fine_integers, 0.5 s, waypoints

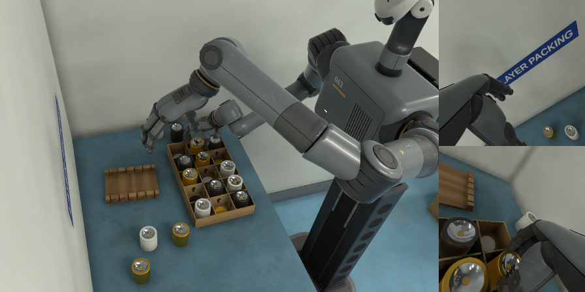R 391 -389 70, 0 -1 -100, 67 -74 1, 45, tips 18 14 124, 26 76 124, 6 77 125, -14 43 56. L 620 -19 535, 0 0 -100, -100 0 0, 96, tips 17 13 122, 29 -106 123, 6 -107 125, -18 -107 121. Base. Camera 841 611 1186, -34 -61 -71, -91 39 9
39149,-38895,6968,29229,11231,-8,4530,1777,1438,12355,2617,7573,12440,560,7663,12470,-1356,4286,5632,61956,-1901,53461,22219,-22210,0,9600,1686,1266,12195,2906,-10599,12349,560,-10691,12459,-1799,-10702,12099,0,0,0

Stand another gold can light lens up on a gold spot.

39134,-38911,6970,29243,11225,-8,5198,1781,1055,12367,2627,7989,12465,560,8031,12487,-1337,4295,5634,61926,-1949,53478,22221,-22211,-1,9600,1684,1264,12196,2906,-10599,12349,560,-10691,12459,-1799,-10702,12099,32,0,-2
